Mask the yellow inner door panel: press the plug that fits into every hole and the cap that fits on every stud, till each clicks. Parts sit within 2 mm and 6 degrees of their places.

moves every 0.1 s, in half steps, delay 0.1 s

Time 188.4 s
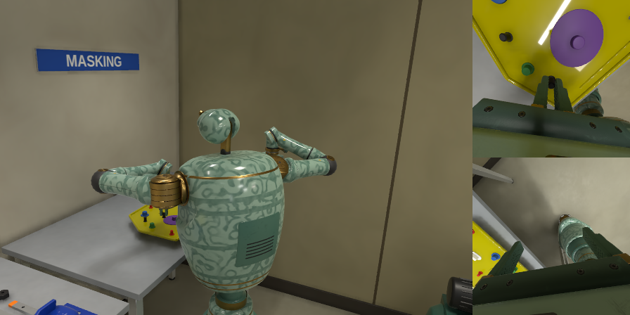C515 R545638677500600500572500430110e605610647 L424670637500600499600500500012e379612580

L572502578
L571504577502500499500
L571508577
L567512575
L554516560
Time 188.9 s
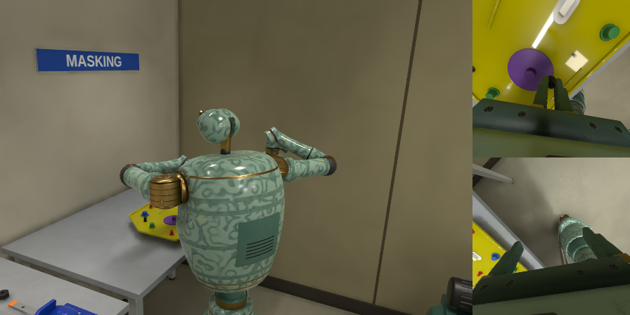C515 R545638677500600500572500430110e605610647 L444672658500600499600500500012e400613600

L538516542
L518510521
hold
hold
hold
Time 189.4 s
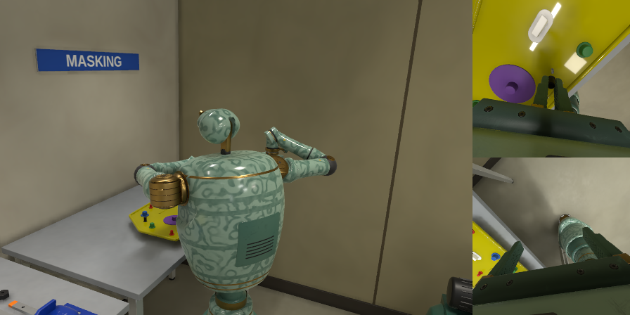C515 R545638677500600500572500430110e605610647 L449674664500600500600500500012e407614604

L500500500
L500504503
L499506506
L500506507
L502506506
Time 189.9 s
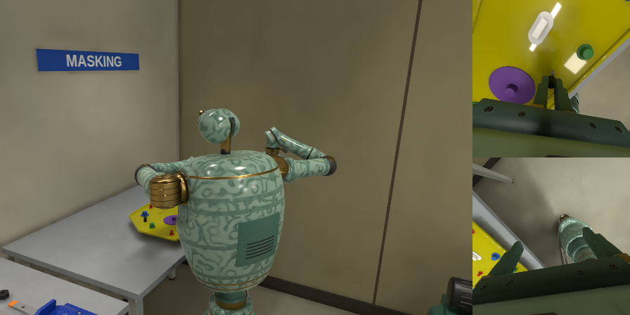C515 R545638677500600500572500430110e605610647 L449675665500600500600500500012e409615604

L502506506
L501506504
L501508502
L500510500
L500510500
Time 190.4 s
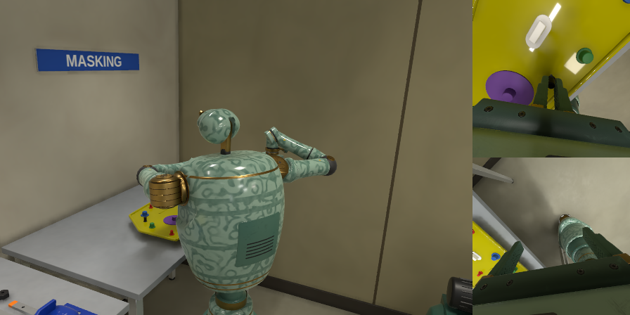C515 R545638677500600500572500430110e605610647 L449678666500600500600500500012e410616605

L500510500
L499510498
L499510498
L499510498
L499510498
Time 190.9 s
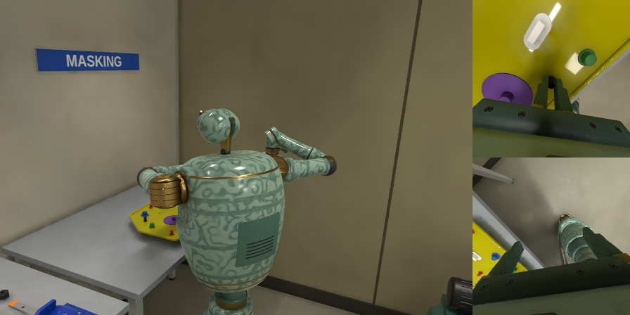C515 R545638677500600500572500430110e605610647 L449681666500600500600500500012e410618605

L500510500
L500510500
L499512498
L499514498
L499514498
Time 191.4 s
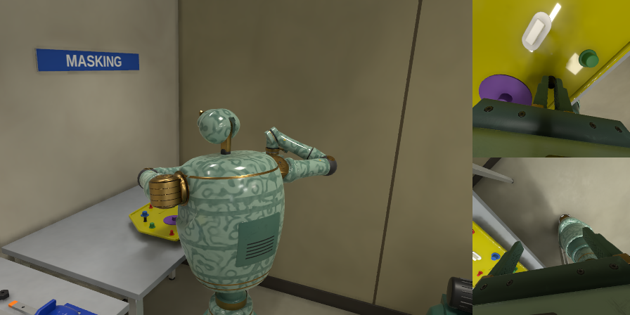C515 R545637677500600500572500430110e605610647 L449682666500600501600500500012e411618605

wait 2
L499506498500500500516
L499500498
hold
L500492497
L500474497
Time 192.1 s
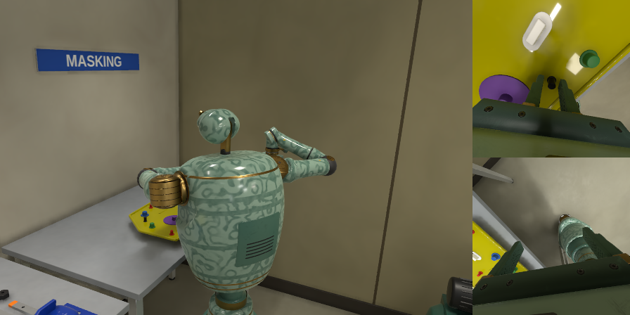C515 R545638677500600500572500430110e605610647 L449682666500600500600500500028e410618605

L499452496500500500540
L498428477500500500540
L498412457500500500540
L495414436498500501540
L494428425497500500513e448466469
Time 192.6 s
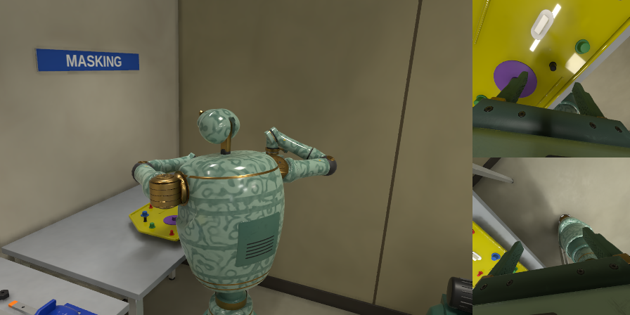C515 R545638677500600500572500430110e605610647 L449665660500600501600500500108e401607601

L495448432
L497466448
L499482471
hold
hold
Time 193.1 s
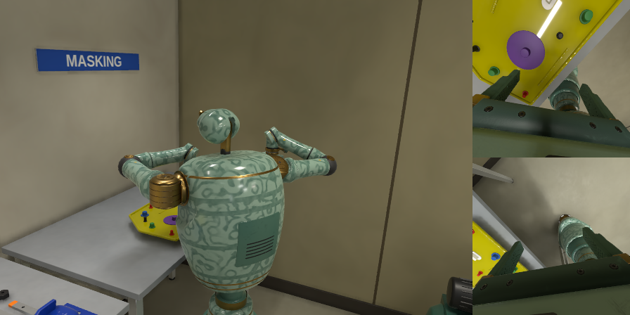C515 R545638677500600500572500430110e606610647 L448654646500600500600500500110e394603596

hold
hold
hold
hold
hold
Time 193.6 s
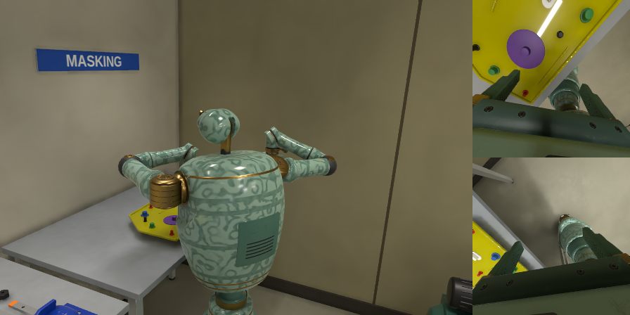C515 R545638677500600500572500430110e605610647 L448654646500600500600500500110e394603597

hold
hold
hold
hold
